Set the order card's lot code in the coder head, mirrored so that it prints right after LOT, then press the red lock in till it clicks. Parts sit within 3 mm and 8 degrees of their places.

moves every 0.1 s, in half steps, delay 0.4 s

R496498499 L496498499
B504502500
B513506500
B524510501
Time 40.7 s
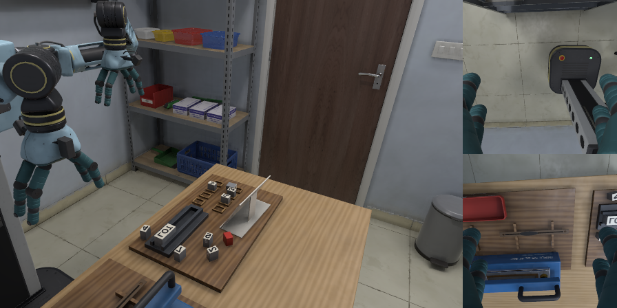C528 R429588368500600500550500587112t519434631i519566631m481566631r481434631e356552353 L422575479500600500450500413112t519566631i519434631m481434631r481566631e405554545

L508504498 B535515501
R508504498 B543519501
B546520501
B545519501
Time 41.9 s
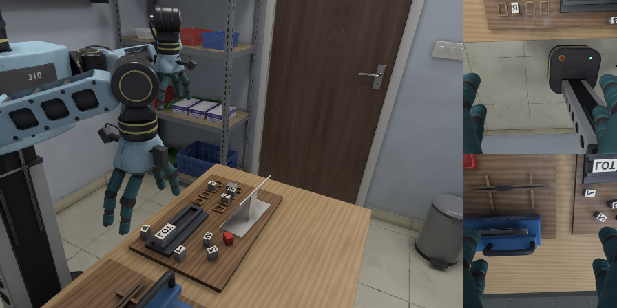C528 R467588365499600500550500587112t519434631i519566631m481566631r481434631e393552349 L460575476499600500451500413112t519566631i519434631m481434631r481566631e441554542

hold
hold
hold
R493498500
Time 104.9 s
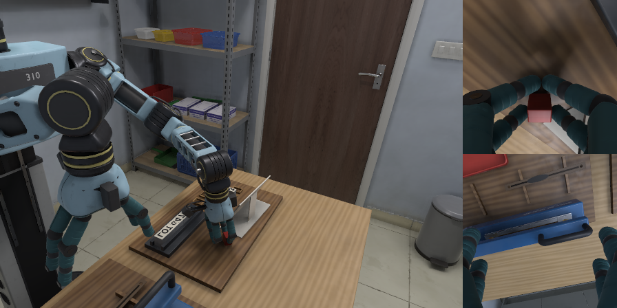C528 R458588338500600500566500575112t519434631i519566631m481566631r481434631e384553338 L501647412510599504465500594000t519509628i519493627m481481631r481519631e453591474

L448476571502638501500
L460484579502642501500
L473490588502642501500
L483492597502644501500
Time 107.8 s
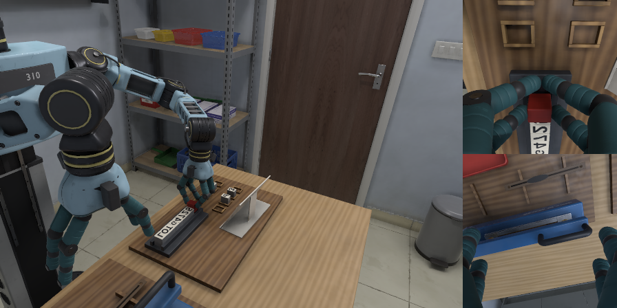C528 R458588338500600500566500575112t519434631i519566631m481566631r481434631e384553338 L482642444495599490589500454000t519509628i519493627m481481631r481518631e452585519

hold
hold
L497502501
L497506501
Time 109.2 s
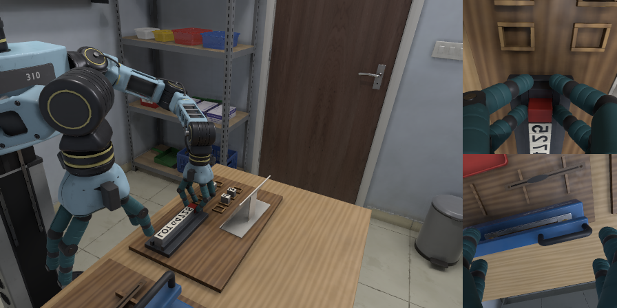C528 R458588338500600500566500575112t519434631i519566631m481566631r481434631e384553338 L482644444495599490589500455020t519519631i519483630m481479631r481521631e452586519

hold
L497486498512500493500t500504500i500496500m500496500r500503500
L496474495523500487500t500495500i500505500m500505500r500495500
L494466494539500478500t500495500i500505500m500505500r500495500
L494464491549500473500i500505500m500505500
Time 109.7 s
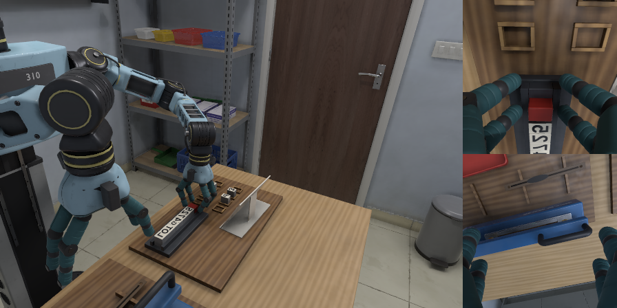C528 R458588338500600500566500575112t519434631i519566631m481566631r481434631e384553338 L482644444495599490589500455036t519526631i519474631m481473631r481527631e452586519

L492468490556500470500t500495500i500505500m500505500r500495500
L493476488559500469500t500495500i500505500m500504500r500495500e528488403
L494484491552500472500t500495500m500505500e527476410
L496488492544500477500t500495500i500505500m500504500r500495500e522470423
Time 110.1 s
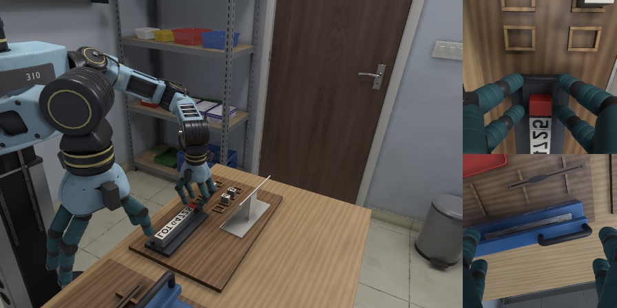C528 R458588338500600500566500575112t519434631i519566631m481566631r481434631e384553338 L482641444502600504589500455030t519523631i519477631m481476631r481524631e454585515

L498492496531500482500t500495500i500505500m500504500r500495500e516474443
L497496498519500489500t500495500m500504500e511480459
L497498501512500493500t500495500i500505500m500504500r500495500
L497500501t500495500i500505500m500504500r500495500e506486484
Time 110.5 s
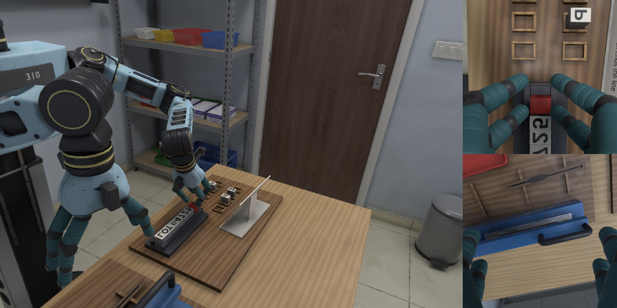C528 R458588338500600500566500575112t519434631i519566631m481566631r481434631e384553338 L481637443517592534589500454020t519517631i519482631m481481631r481519631e458584501

L497502501t500495500m500504500e506486492
L497504501t500495500i500505500m500504500r500495500e505486496
L499504502t500495500i500505500m500504500r500495500e504488498
L499508502i500505500m500504500r500495500e503488495
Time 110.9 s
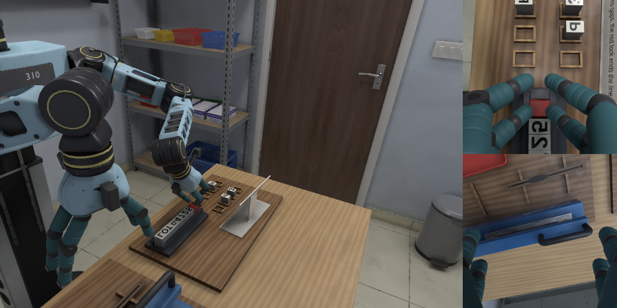C528 R458588338500600500566500575112t519434631i519566631m481566631r481434631e384553338 L481637442523587544589499454008t519511631i519487631m481486631r481513631e460580494

L499510502i500504500m500504500r500495500e503488495
L497510501m500502500r500497500e503490492
L497514501t500495498i500506497m500505498r500496498e503492492
L499518502i500507497r500495498e502494494
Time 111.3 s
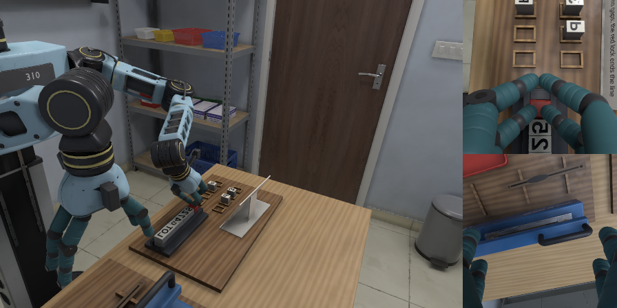C528 R458588338500600500566500575112t519434631i519566631m481566631r481434631e384553338 L481638443523586545589500454000t519506631i519492631m481490631r481508631e461578493

L501520503
L499520502
hold
Lt500496498i500506498
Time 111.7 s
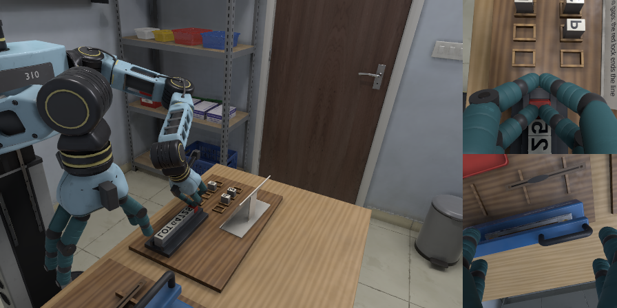C528 R458587338500600500566500575112t519434631i519566631m481566631r481434631e384553338 L481638442524586545589499455000t519505632i519493632m481492631r481506631e462576492

hold
Li500505497
Lt500497498
hold
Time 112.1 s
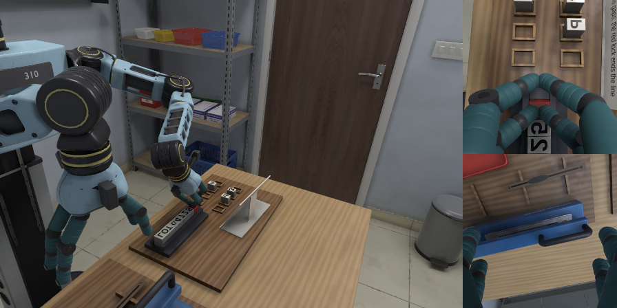C528 R458587338500600500566500575112t519434631i519566631m481566631r481434631e384553338 L481639442524586544589499455000t519505632i519493632m481492630r481506630e462575492

hold
Li500505498
L498514503
L498502503t500497499e503490499
L496480507499496502500t500500499i500502498m500502499r500499499e507474504
L493448514498490503500t500512501i500490500m500492501r500509501e510450514
L481420540491470503500t500523501i500478501m500481501r500522501e509428544
L461410577479440506500t500525500i500476501m500478501r500524501e500418591
L444422602471418507500e482440632
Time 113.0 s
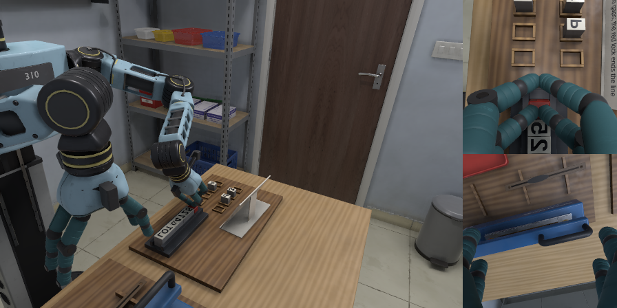C528 R458588338500600500566500575112t519434631i519566631m481566631r481434631e384553338 L481638442523587544589499455000t519505631i519493631m481492630r481505630e462574492

L440442609467410507500t500507499e464466644
L446460596472420506500e455482633
L458474573479438503500i500499500
L471482548486458503500
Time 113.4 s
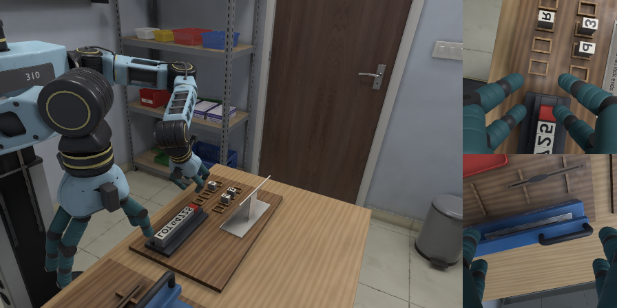C528 R458588338500600500566500575112t519434631i519566631m481566631r481434631e384553338 L478627450514590541596498473039t519528632i519473632m481475631r481525632e463565499

Lt500499500i500501500
L491494511497488501500
hold
hold
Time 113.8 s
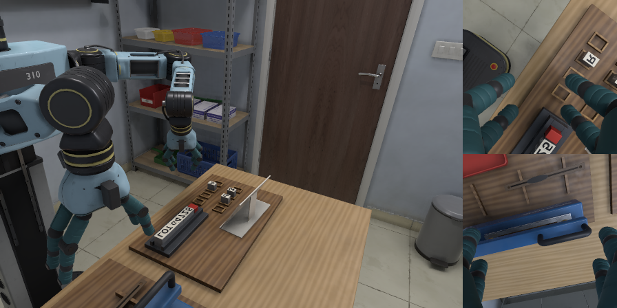C528 R458587338500600500566500575112t519434631i519566631m481566631r481434631e384553338 L469621464497596528599499515048t519532631i519468631m481469631r481531631e457560522

hold
hold
hold
hold
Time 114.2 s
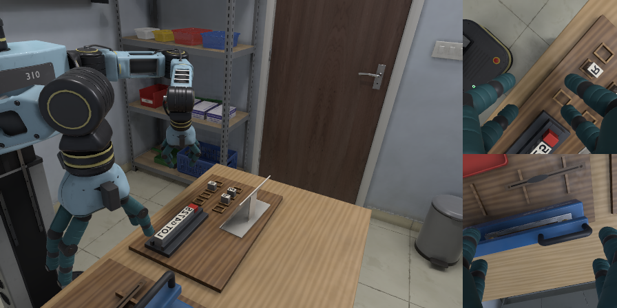C528 R458588338500600500566500575112t519434631i519566631m481566631r481434631e384553338 L468620466495597525597499523047t519531631i519468632m481469631r481531631e454559527

hold
hold
hold
hold
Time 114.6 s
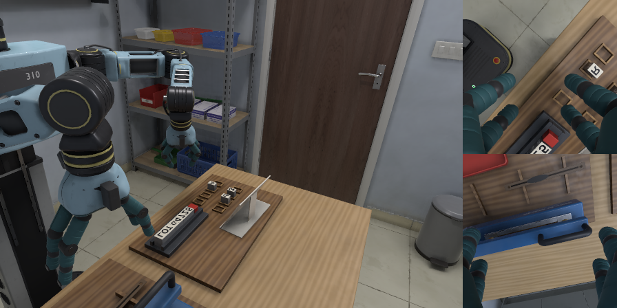C528 R458587338500600500566500575112t519434631i519566631m481566631r481434631e384553338 L468620466494597526597500523047t519531631i519468632m481469631r481531631e454559527

hold
hold
hold
hold
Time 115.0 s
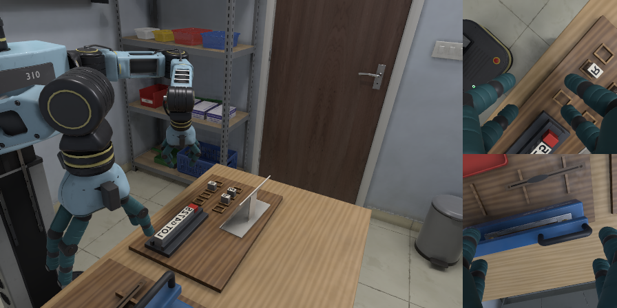C528 R458588338500600500566500575112t519434631i519566631m481566631r481434631e384553338 L468620466494597526597500523047t519531631i519468632m481469631r481531631e454559527

done
